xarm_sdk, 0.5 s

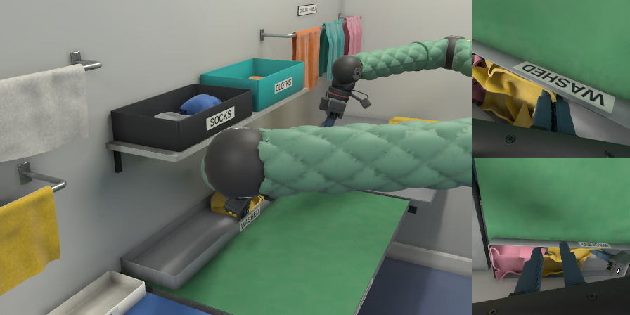R 656 -227 228, 21 18 -96, -38 92 9, 24. L 817 3 33, 20 -51 -84, 12 86 -49, 3. Base. Camera 206 1148 684, 46 -82 -34, -88 -48 -1
right.set_servo_cartesian([656.3, -226.7, 228.4, 174.7, 15.0, -159.0])
right.set_gripper_position(186)
left.set_servo_cartesian([816.8, 2.6, 32.6, -149.7, 13.7, 179.9])
left.set_gripper_position(23)
base.move(0.0, 0.0, 0.0)

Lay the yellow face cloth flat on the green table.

right.set_servo_cartesian([648.8, -231.4, 214.8, 169.5, 17.1, -151.0])
left.set_servo_cartesian([794.9, 4.5, 81.1, -149.2, 21.3, 176.8])
left.set_gripper_position(26)
